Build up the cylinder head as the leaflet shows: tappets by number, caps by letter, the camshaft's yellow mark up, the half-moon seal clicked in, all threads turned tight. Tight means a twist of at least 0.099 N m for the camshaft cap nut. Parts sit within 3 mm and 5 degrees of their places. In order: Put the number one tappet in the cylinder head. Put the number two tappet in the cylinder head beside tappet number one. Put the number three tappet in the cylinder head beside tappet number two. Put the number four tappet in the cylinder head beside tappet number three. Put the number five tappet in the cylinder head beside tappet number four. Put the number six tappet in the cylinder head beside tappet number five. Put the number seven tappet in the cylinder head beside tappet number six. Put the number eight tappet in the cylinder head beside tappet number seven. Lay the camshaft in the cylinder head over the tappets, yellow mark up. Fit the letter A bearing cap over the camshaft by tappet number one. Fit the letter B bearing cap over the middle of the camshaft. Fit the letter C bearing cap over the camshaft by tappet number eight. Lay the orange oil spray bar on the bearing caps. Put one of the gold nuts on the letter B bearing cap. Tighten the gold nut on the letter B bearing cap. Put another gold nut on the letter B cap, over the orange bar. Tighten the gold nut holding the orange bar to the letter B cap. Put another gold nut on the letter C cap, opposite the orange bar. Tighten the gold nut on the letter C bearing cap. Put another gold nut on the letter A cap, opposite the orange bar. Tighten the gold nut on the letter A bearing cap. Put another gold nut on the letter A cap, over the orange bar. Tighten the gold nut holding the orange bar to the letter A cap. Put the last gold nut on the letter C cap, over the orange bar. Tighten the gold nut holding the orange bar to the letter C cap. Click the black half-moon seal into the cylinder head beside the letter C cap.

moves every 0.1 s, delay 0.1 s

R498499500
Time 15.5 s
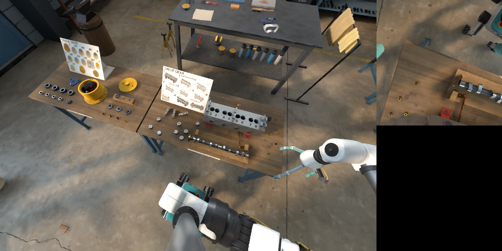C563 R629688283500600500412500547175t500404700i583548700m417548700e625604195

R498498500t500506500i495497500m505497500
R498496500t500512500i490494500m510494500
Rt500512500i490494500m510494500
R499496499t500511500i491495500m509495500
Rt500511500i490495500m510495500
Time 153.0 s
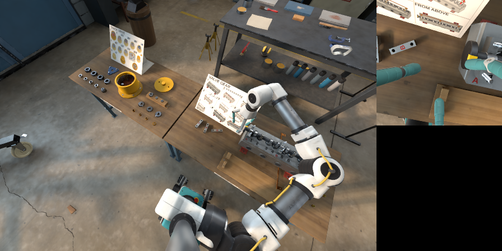C563 R576698348500600499566499425068t500462700i542524700m469518700e616633271

R427547532501477500500t500504499i497498499m505497499
R429549531501479500500t500513497i486492497m516491496
R431550530501481500500t500499500i497498500m499500500
R440549526501486500500t500496501i498499501m495503501
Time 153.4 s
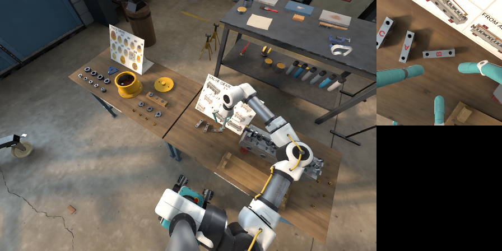C563 R555711358501600499582499443057t500467699i534519699m472516699e602641287

R455546519501490500500
R473537511
R487523504
hold
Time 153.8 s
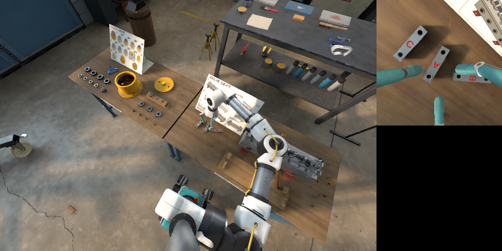C563 R538727366501600499590499456055t500466700i530517700m471517699e590649296

hold
hold
hold
hold
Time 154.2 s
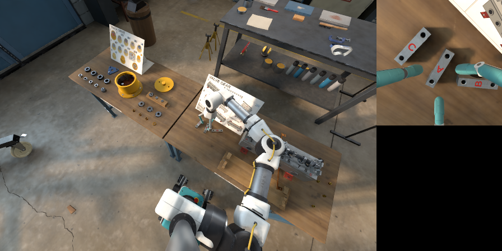C563 R536731367501600500590499457056t500466700i530517700m471517699e589651297

R499499500
R499500500
hold
R499500500
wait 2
R500509499
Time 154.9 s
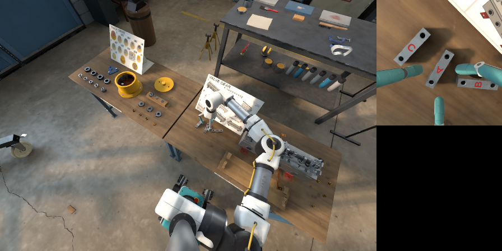C563 R536731367500600500590500457056t500466700i530517700m471517699e589651297

R500518499
R501527498
R501529499501500501500
R500527499
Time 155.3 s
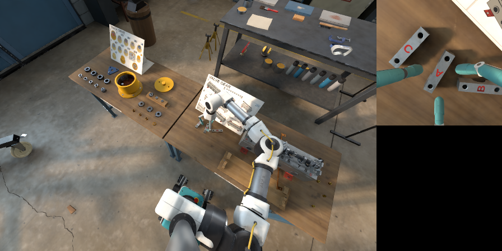C563 R536736367500600500590499457056t500466700i530517700m471517699e589653297

R500524499
R499515499
R499508499
hold
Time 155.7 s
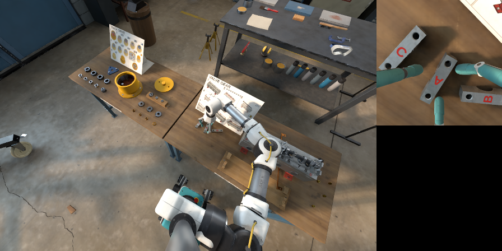C563 R536744367499600500590501457056t500466700i530517700m471517699e590658296

hold
hold
Rt500507500i493496500m506496500
Rt500503502
Rt500503502i493496500m506497501
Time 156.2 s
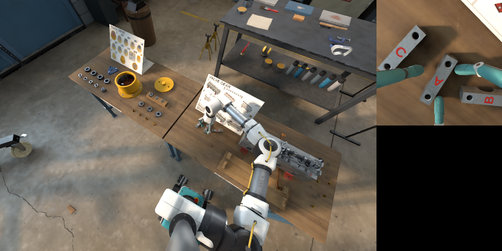C563 R536745367499600501590501457049t500470700i527515700m473515699e590658296

Rt500505501i493496500m506497500
Rt500507500i494497500m507496500
Rt500508500
Rt500508500m503498500
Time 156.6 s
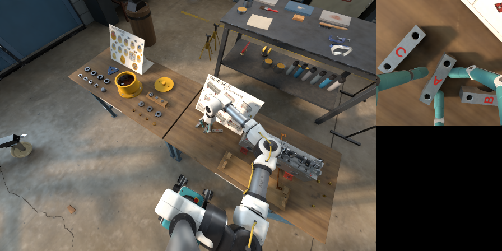C563 R536745367499600501590501457032t500476701i518511700m481511700e590658296

Rt500508499
Rt500509499
Rt500509498
Rt500510497i500498499m500499499
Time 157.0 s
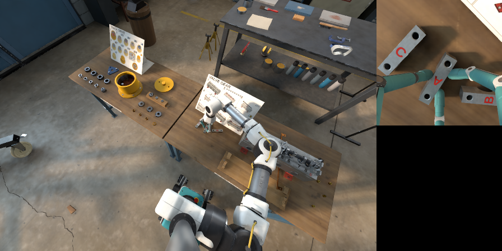C563 R536745367499600501590501457026t500483701i517511700m483511700e590658296

Rt500511497i500496499m500497499
Rt500511496i499493498m501495498
Rt500511497i499491499m501492499
R499494500i498490498m501490498
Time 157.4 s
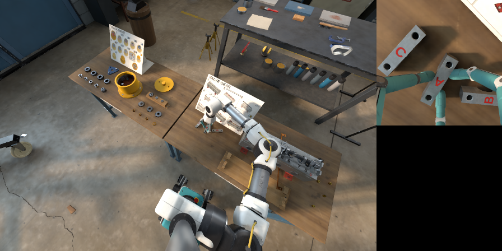C563 R536745367499600501590501457025t500486700i518512699m483513699e590658296

R499485500i497489499m502489499
R504471498500502500500
R512456495500507500500
R523449491500518500500
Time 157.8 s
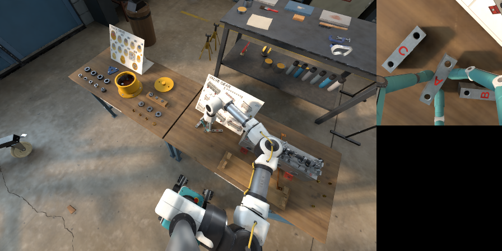C563 R537740367499600501590501456024t500485701i517510700m483510700e590656296

R532448488499533500500
R536454486499545500500e527473481
R536460487499552500500
R533465488499554500500
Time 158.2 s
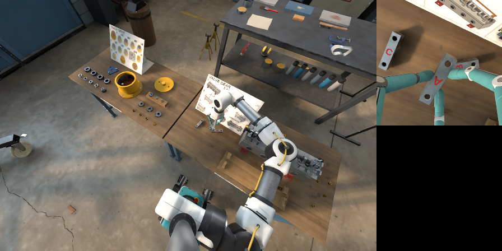C563 R546726364499600501574501432024t500484701i517510700m483510700e598648291

R530468489499555499500
R529470489499555499500
R528470490499556499500
R526472490500556500500
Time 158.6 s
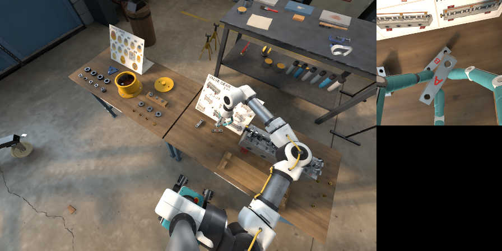C563 R558714360500600500514500401024t500484701i517510700m483510700e605641285

R526472490500556500500
R526474490500555499500
R526473490499555499500
R527474490499555499500
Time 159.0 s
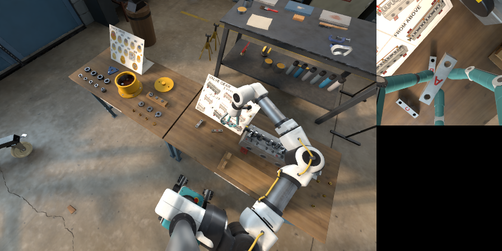C563 R567705357500600500453500412024t500484701i517510700m483510700e610636280

R528474490499556499500e511484483
R529475489500556499500
R530475489500556499500
R532475488500555499500
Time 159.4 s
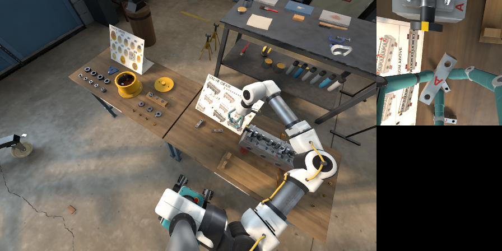C563 R576698353500600499410500456024t500484701i517510700m483510700e613631275

R535476487500555499500
R540480485500555499500
R546486483500555499500
R546496483500549499500
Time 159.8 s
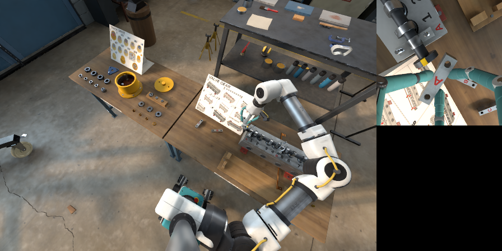C563 R588691349501600499401501517024t500484701i517510700m483510700e618627268

R540507485500537500500
R528512489500523500500
R514510494
R504504498500504499500
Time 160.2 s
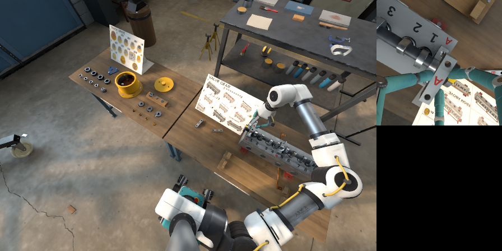C563 R601693345500600499416501554024t500484701i517510700m483510700e623628260

hold
hold
hold
R499499499
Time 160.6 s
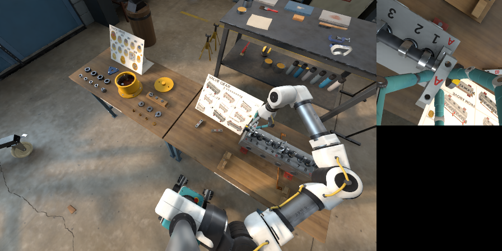C563 R601694345501600499417501556024t500484701i517510700m483510700e623628260

R499501498
R499503497
R500505497500500501500
R500505498
R499506499
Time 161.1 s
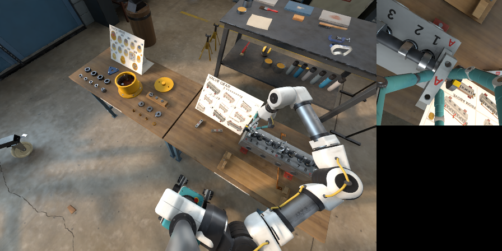C563 R602695344501600499417501556024t500484701i517510700m483510700e624629259

R498506499
R498506499
R498506499
R499506499
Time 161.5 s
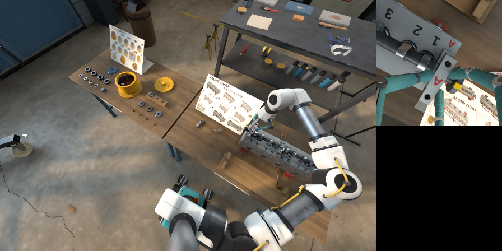C563 R602698344500600499417501556024t500484701i517510700m483510700e624630259

R499506499
R499506499
R498506499
R498506500
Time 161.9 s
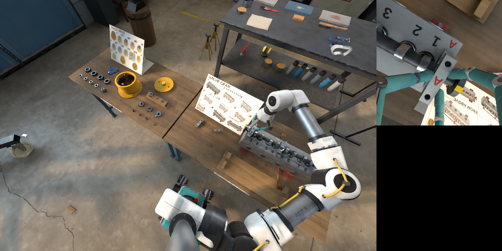C563 R602700344500600499417501556024t500484701i517510700m483510700e625631259

R498506500e500500499
R499506500e502500499
R499505499e501503500
R498505499e501504499
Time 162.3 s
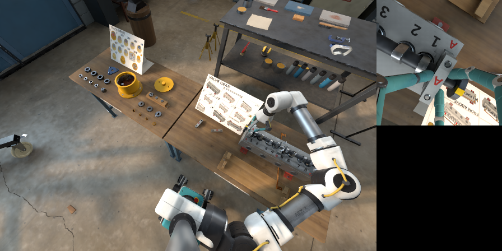C563 R602702344500600499417501556024t500484701i517510700m483510700e625631259

R499504499
hold
hold
Rt500510497i500500499m500499500
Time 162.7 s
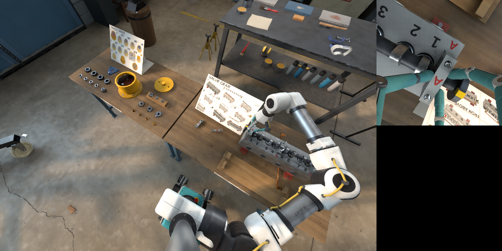C563 R602704344500600499417501556024t500484701i517510700m483510700e625632259

Rt500504499i500500499m500499500
Rt500499500i500499500m499500500
Rt500498500i501499500
Rt500497500i502499500m498499499
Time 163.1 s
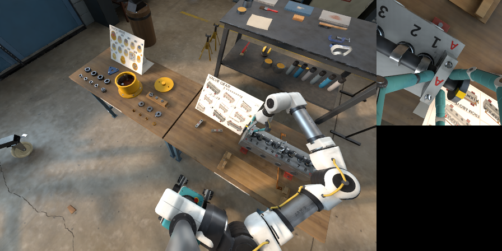C563 R602704344500600499417501556026t500484701i517512700m482512700e625632259

Rt500497500i503500500m497500500
Rt500494500i505501500m495502500
Rt500490499i506502500m494503500
Rt500491499i503501500m496502500
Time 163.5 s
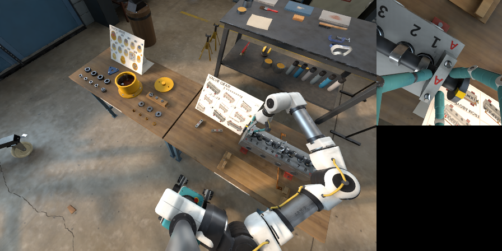C563 R602704344500600499417501556032t500481701i520513700m479512700e625632259

Ri500500499m500499500
R499498499t500493501i497498500m503498500
R498487499t500493501i497498500m504498500
R495474501500499500500
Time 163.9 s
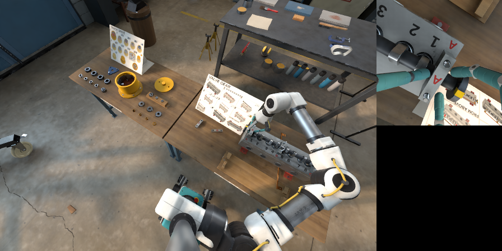C563 R602704344500600499417500556037t500477699i522513700m478513700e625632259

R477467507500490500500
R455470515500478500500t500503500
R441486520500461500500t500505500
R439504521500448500500t500505500
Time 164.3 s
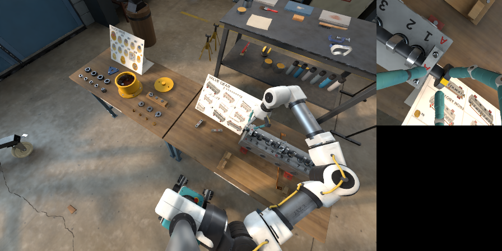C563 R594695347500600499410500544037t500473700i521512700m480512700e622629262

R446519518501438500500
R454527515501434500500
R460532513501433500500
R463534512500433501500
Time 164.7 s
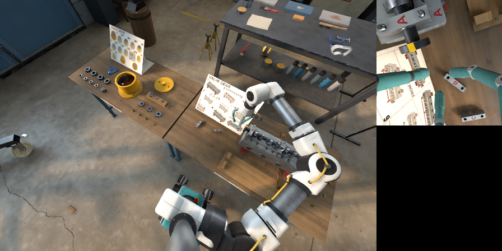C563 R577701353500600499402500478034t500477700i521512700m480512700e616631272

R465538511500433501500e486522521
R465539511500433501500
R463544512501434500500
R461548513501437500500
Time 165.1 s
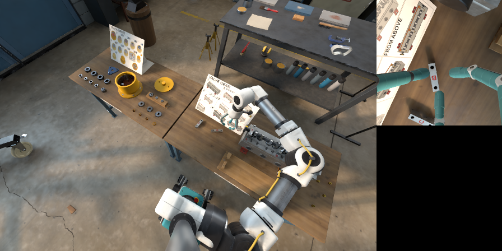C563 R567711356500600499436499423034t500477700i521512700m480512700e611638279

R466549511501450500500
R475546508501467500500
R486532503501483500500
R494517501
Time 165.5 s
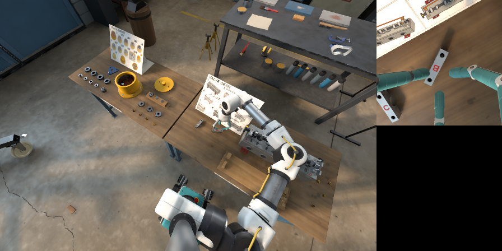C563 R557729360500600500494500400034t500477700i521512700m480512700e605646286

hold
hold
hold
R499508500t500498500i502501500m498501500
R498517500t500492500i506504500m493503500
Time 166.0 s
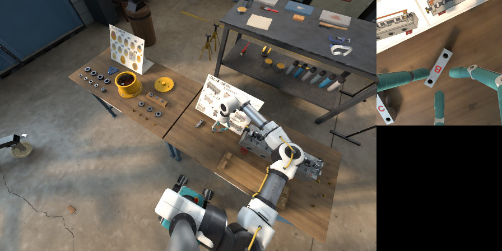C563 R556732361500600500497500400034t500477700i521512700m480512700e604649287

R498527500t500489500i509505500m491505500
R498529500t500492500
R499528499
R499523500
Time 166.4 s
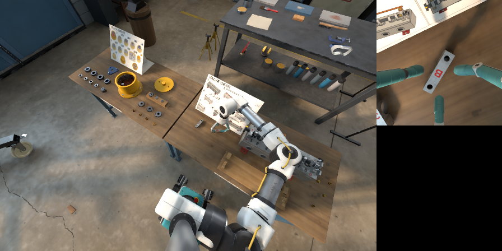C563 R556739361500600500497500400054t500466700i529516700m471516700e604653287

R499515499
hold
R499502500500500500500
hold
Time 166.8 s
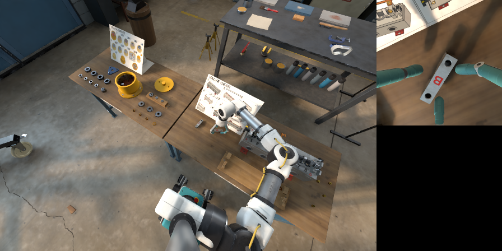C563 R556745361500600500497500400055t500466700i530517700m471517700e603656287

R499499500
hold
Rt500503502i494496500m506496500
hold
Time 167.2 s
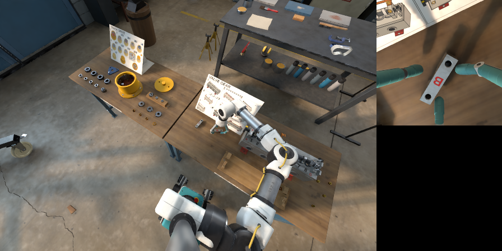C563 R556745361500600500497500400055t500466700i530517700m471517700e603656288

Rt500504501i493496500m506496500
Rt500507500i493497500m507496500
Rt500508500i494497500m506497500
Rt500507500
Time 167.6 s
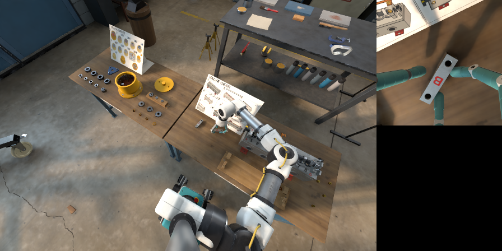C563 R556745361500600500497500400037t500473701i521512700m479512700e603656288

Rt500508500
Rt500508499i499499500m501499500
Rt500508499
Rt500509499
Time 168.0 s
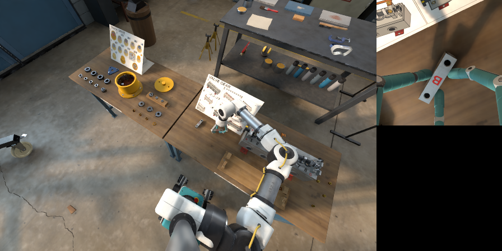C563 R556745361500600500497500400027t500482701i518511700m482511700e603656288

Rt500509498i499498500m501499500
Rt500511497i498497499m502497499
Rt500511496i498495498m502495498
Rt500511497i497493498m503493498
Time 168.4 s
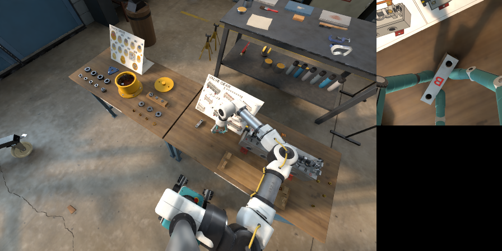C563 R556745361500600500497500400026t500485701i518512700m482512700e603656288

R499497499t500511497i497490498m503490498
R499490499i497489498m503489498
R500479499
R503462497500502500500
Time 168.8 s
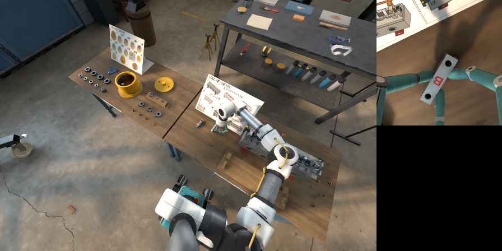C563 R556744361500600500497500400025t500485701i518511699m483511699e603656287

R509447494500505500500
R519434489500513500500
R528426485500523500500e521461478
R534423482500533500500e521459476
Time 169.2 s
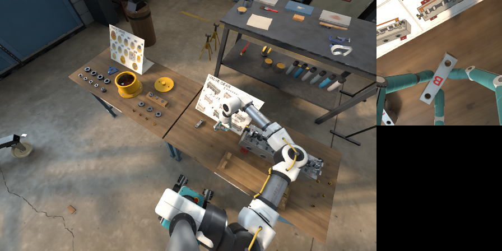C563 R559730359500600500492500400025t500485701i518510699m483510699e607649285

R537423480499540500500e521460472
R541426478499545500500
R547431475499549500500
R555441471499552500500
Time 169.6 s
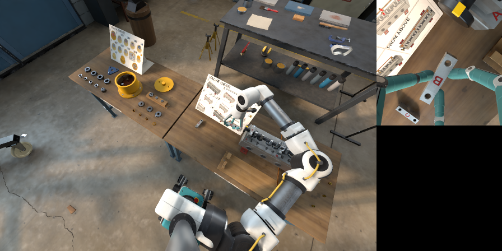C563 R572703352500600501447500415025t500484701i518510699m483510699e614635275

R561452468499554500500
R567466465499554500500
R571477463499554499500
R574488462500554499500
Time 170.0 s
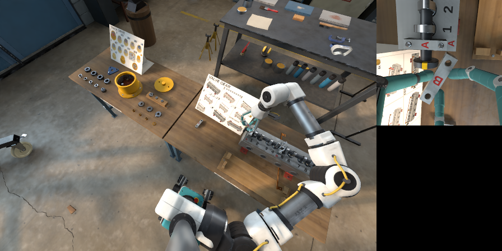C563 R592688342499600500408499460025t500484701i517510699m483510699e622628261

R575496461500553499500e525502447
R576502461500550499500e522505450
R576505460499547500500e519507451
R575506461499541500500
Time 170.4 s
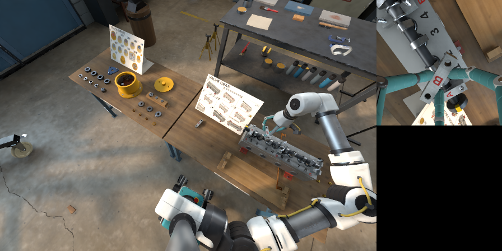C563 R617687330500600501402500518025t500484701i518510699m483510699e630628245

R571508463500535500500
R557512470500525499500
R539516479500516499500
R520514488
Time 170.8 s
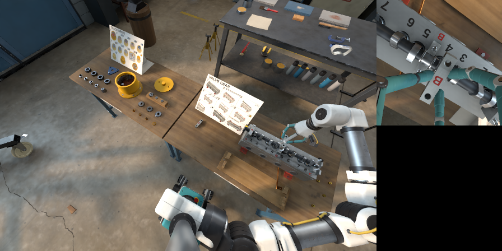C563 R639691318499600501415499553025t500484701i517510699m483510699e634631231

hold
hold
R498498500500500499500
R498498500
